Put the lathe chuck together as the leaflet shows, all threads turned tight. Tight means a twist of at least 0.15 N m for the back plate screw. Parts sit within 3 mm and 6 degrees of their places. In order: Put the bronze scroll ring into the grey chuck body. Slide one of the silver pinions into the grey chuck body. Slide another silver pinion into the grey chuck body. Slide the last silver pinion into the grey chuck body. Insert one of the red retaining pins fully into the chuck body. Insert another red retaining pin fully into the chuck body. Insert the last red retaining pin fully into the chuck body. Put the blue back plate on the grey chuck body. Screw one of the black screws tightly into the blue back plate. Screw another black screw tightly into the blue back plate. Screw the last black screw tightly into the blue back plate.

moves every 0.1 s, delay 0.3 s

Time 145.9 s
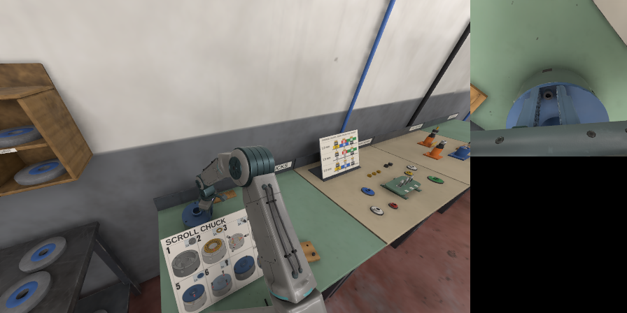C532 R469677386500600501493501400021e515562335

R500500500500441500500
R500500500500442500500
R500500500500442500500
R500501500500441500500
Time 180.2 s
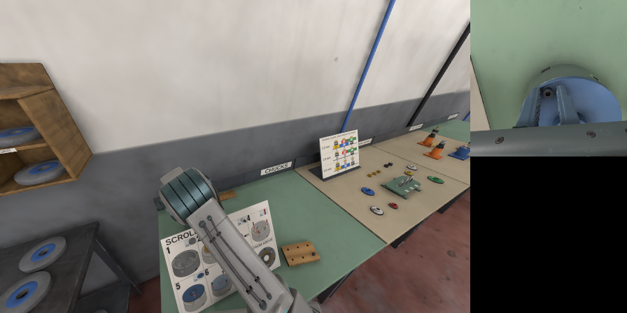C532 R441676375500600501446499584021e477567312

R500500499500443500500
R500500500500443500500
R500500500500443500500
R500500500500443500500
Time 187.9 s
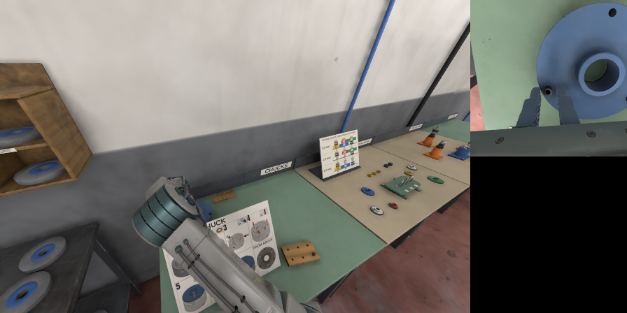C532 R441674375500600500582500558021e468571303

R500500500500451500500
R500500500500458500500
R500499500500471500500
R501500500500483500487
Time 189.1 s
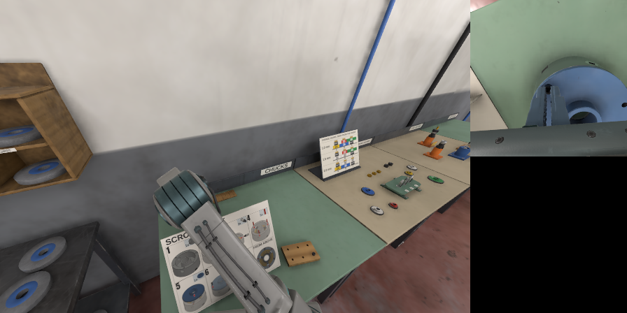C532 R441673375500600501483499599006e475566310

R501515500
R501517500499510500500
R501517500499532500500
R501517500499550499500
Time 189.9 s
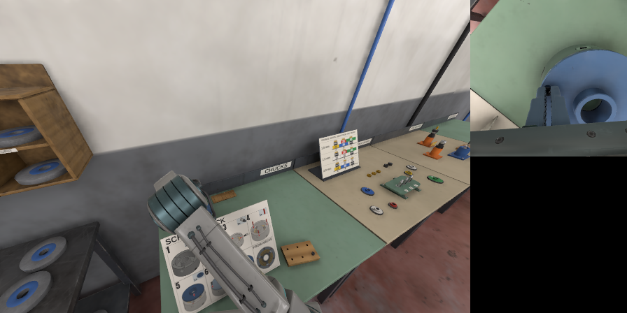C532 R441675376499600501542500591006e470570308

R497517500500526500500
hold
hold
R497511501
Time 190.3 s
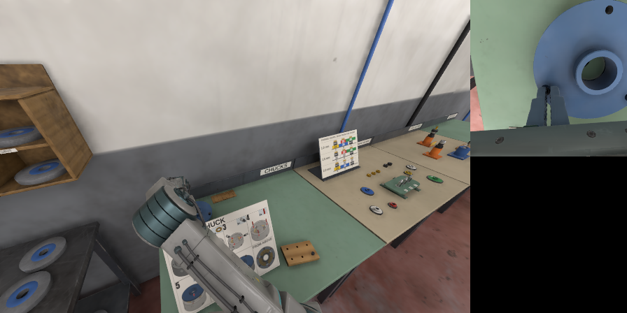C532 R441675376500600500587500549005e466572305

R497502501
R499487501500500500500
R503471502501498500500
R516467505501492500500
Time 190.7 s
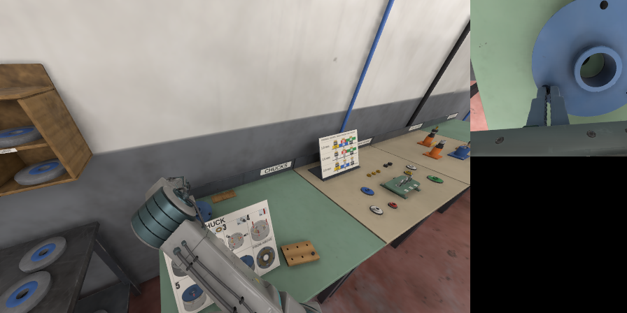C532 R441675375500600500588500547005e466572304

R529477508500486500520
R543492513499479500500
R554500516500474500500
R561503518500471500500
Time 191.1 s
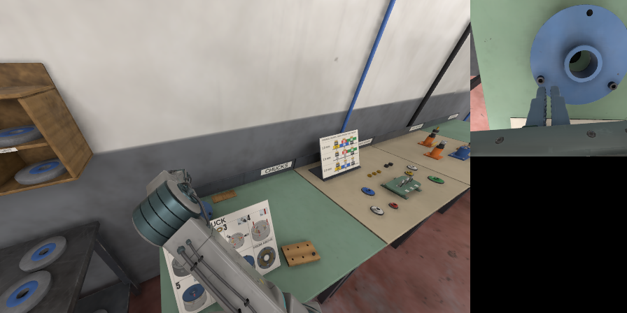C532 R447664377500600501583500556007e472565302

R562503518500470500500
R562504518500470500500e530490521
R562504517500469500500
R562504517500469500500
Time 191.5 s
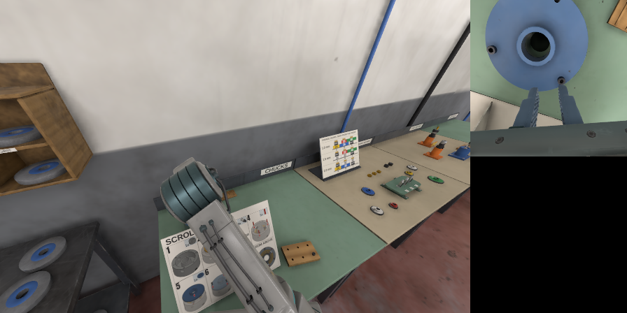C532 R472665384500600501554500584026e485558311

R563504518500469499500
R563504518500469499500
R562504518500469500500
R562504518500470500500
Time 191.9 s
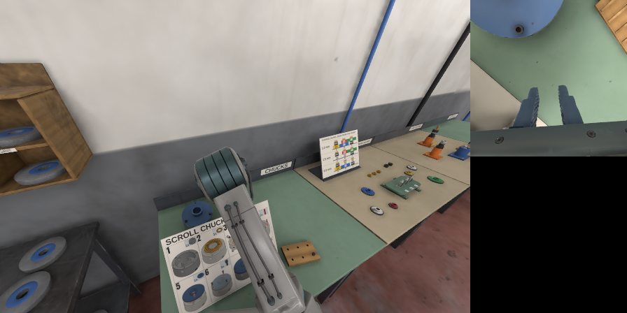C532 R495666391500600501517500598026e495556318

R563504518500470500500
R562504518500469500500
R562504517500468500500
R563504510500466500500
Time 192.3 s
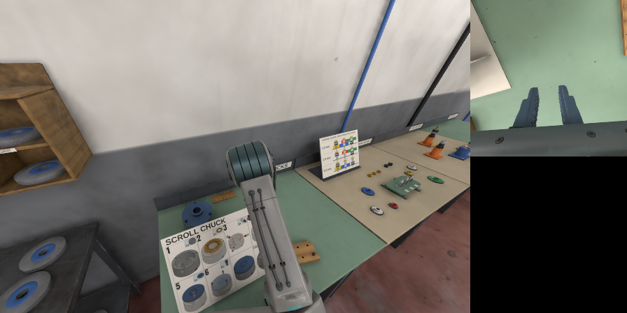C532 R521668398500600500473500596026e510556327

R563505501500464500500
R560504486500462500500
R555504471500461500500
R545504457501463500500
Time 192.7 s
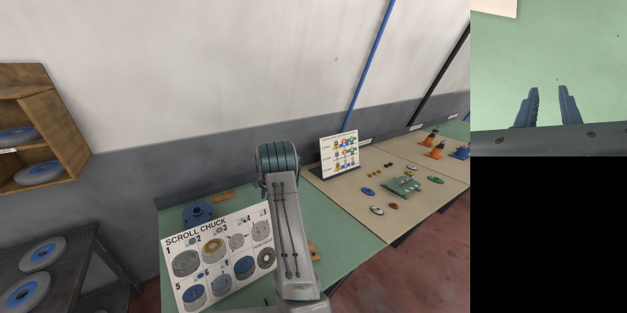C532 R548670404500600500432500573026e528559334

R537504448501465500500
R530504443500467499500
R526504441499469499500
R525504440499469500500
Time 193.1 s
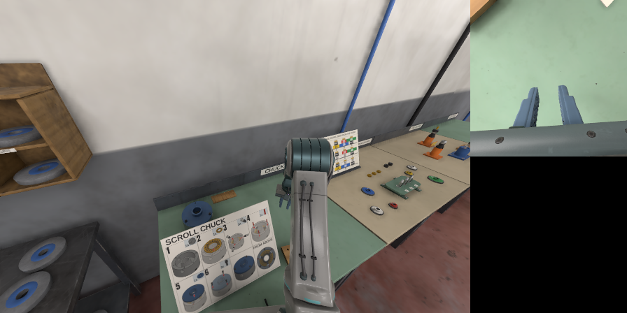C532 R571672387500600501402499521026e548552327

R525504441500469500500
R525503443500471500500
R522504447500473500500
R518508458499478500500
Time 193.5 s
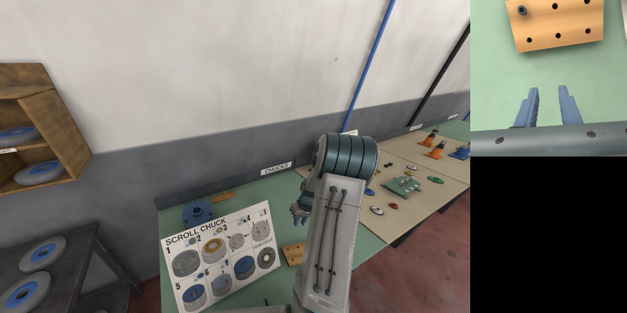C532 R581673365500600501402500481026e556546318

R513513470499484500500
R507516485500491500500
R502515494
R501509498
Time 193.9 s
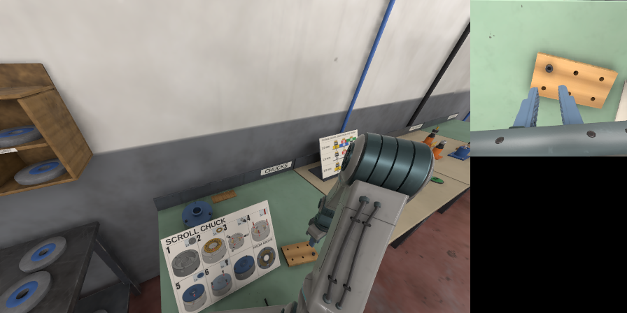C532 R590677344500600501416500446026e566543306

hold
R500500500
hold
hold
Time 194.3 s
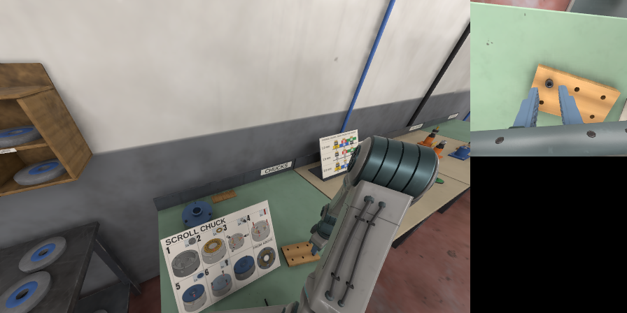C532 R591681342500600501417500444026e569544307

hold
R499501500
R499502500
hold
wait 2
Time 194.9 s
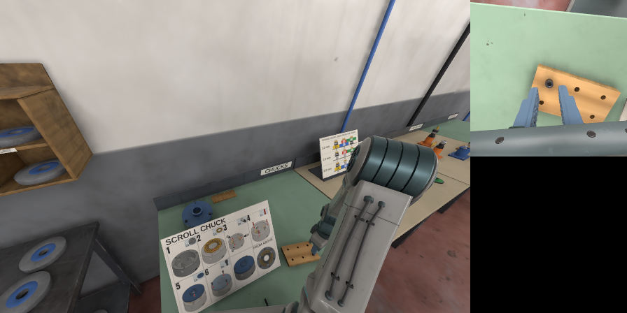C532 R591681343500600501417500444026e569545308

R500504500
R500509500
R500514500
R500517500
R500516500
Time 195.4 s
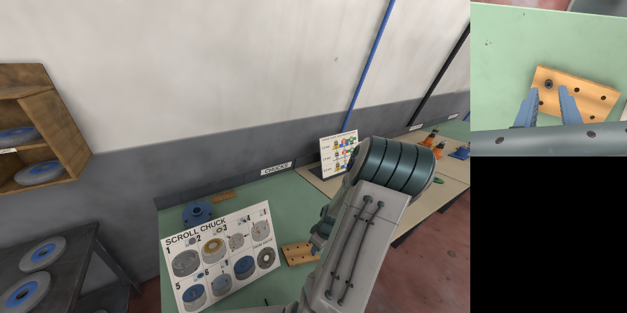C532 R590683343500600501417500444026e570546309

R500511500
R500505500
hold
R500500500
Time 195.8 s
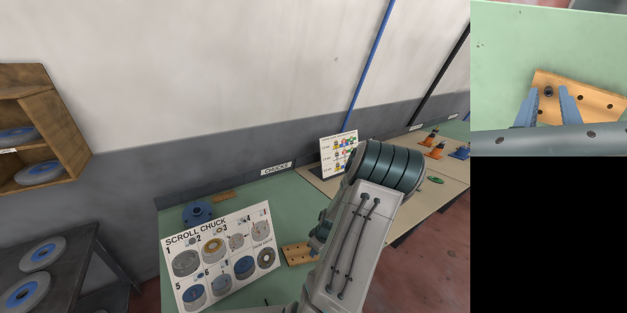C532 R590689342500600501417500444026e572549313

R500500500500500500474
hold
hold
hold
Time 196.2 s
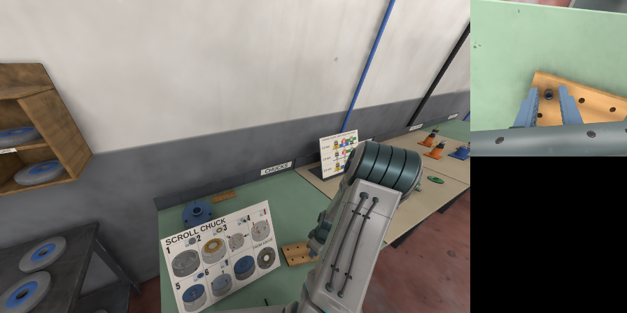C532 R590690343500600501417500444024e573550314

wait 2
R500494500
R500486501
R499474502500499500500
R496466504500497500500
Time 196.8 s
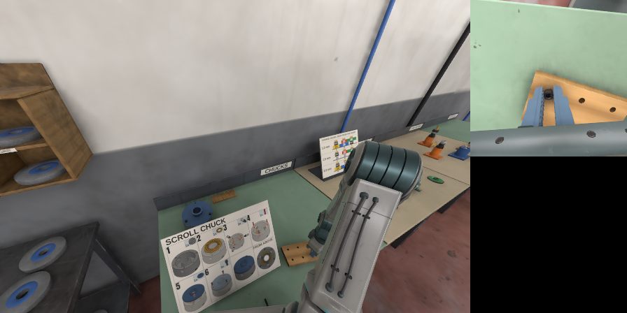C532 R590690342500600501417500444012e573550314

R491467512500492500500
R484474522499486500500
R475485534499478500500
R469493543500472500500
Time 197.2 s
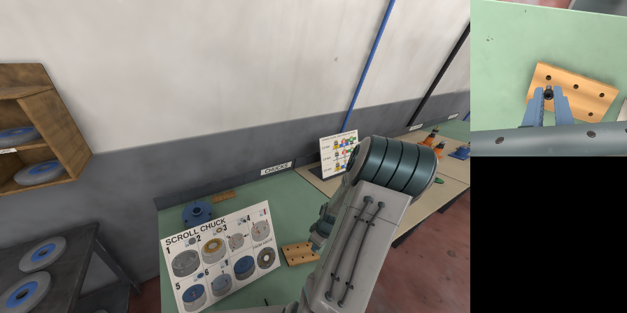C532 R589678344500600501419501441012e568544308

R465496548500469500500
R463496550500467500500
R462496550501467500500e491511524
R461496549501467500500e491513524
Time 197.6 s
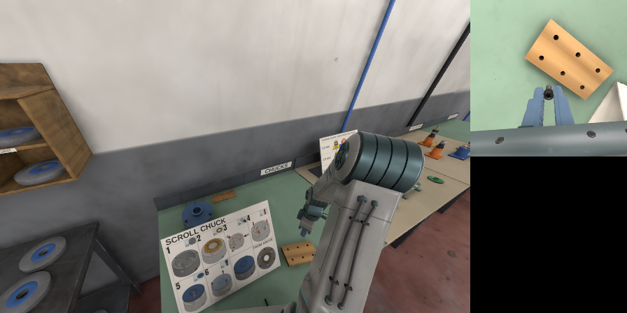C532 R578672359500600500443500418012e563543308

R458495546501466500500e492514523
R454496542500465500500e492515522
R450495536500465501500e490513521
R446495530500465501500e487512519
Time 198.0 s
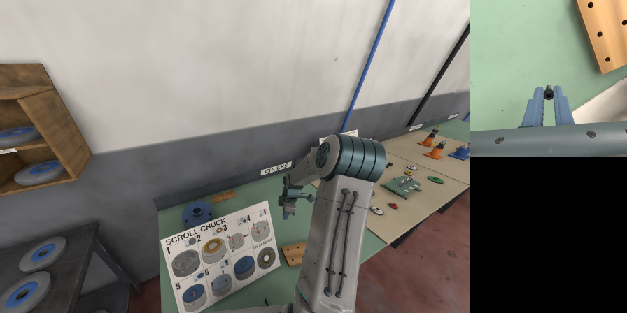C532 R560670382501600500495500400012e558549320

R442495522501465500500e485510516
R440496516501465500500e484510515
R439496511500466500500
R438496508500467500500
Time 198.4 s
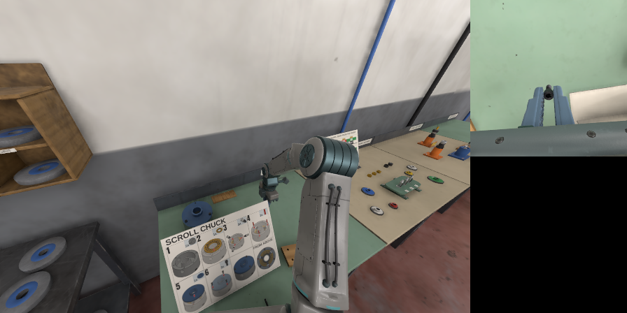C532 R540668394500600500540500408012e554553327

R438496506500467500500
R438495505500467501500
R438495506500468501500
R438496506500468500500
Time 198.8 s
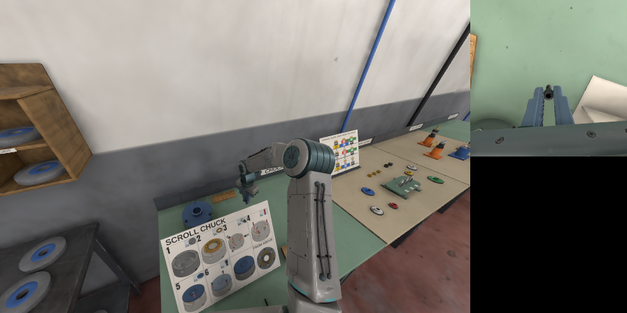C532 R514667399501600500579500439012e547557333

R438496506500467500500
R438496506501467500500
R438496506501467501500
R438496506500468501500
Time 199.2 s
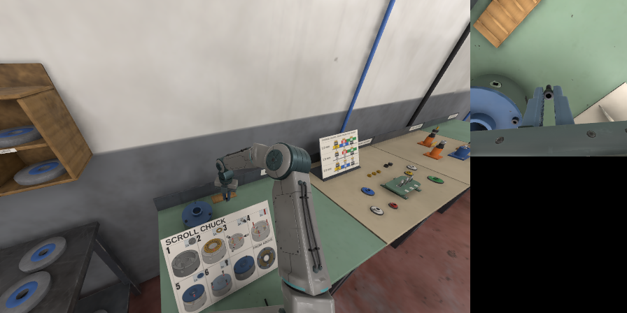C532 R488665401501600500598499482012e537564339

R442496506500470500500
R449498505500473500500
R460503503500479500500
R472510502501485501500
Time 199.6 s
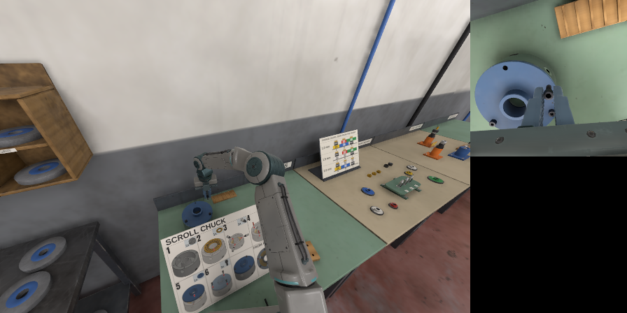C532 R462663404500600500596500530012e524574346

R485513502501491501500
R494513501
R499508500
hold
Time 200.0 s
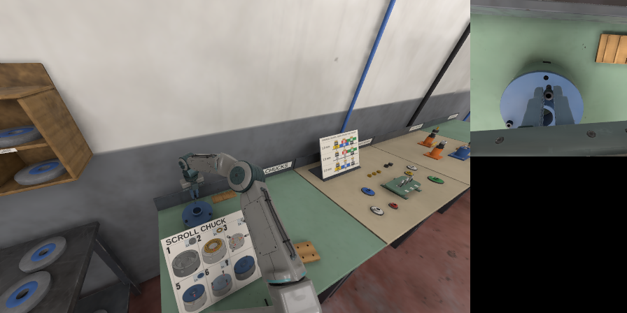C532 R447665405500600501583500555012e511584348

hold
hold
hold
R500503500500496500500
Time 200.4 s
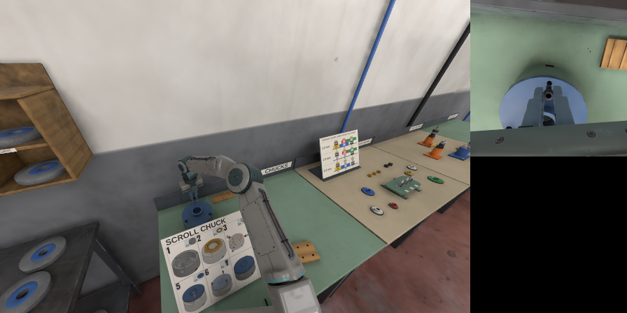C532 R446668405500600501583500556012e510587349

R500506500500492500500
R500510500500491500500
R500511500500492500500
R500511500500495500500
R500511500
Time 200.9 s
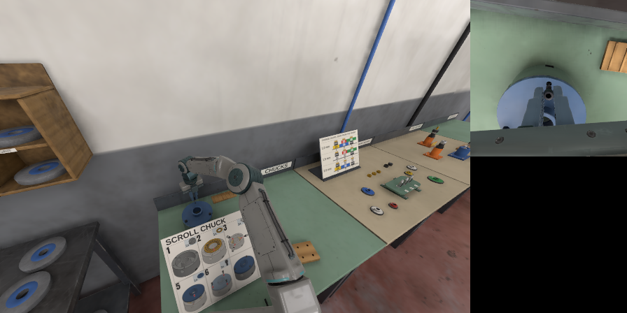C532 R446669405500600501579500561012e510587349

R500510500
R500508500
hold
hold
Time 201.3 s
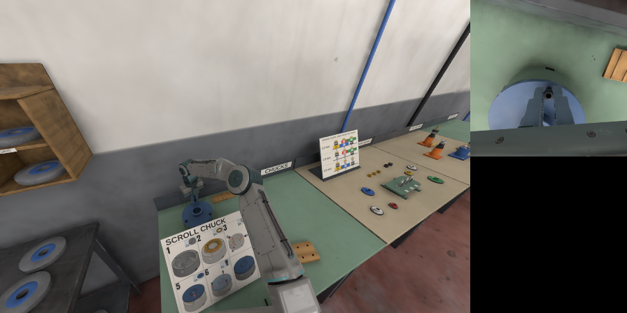C532 R446674405500600501575500567012e510590350

R501501500
hold
R501501500500501500500
R501501500500509500500
R501501500500521500500
R501501500500537500500
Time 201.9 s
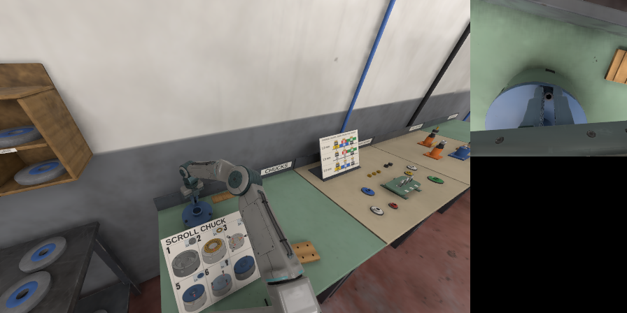C532 R446676405500600501575500567012e510591351

R500501499499551500500
R500501499499558500500
R500501499500560500500
R500501499500561499500
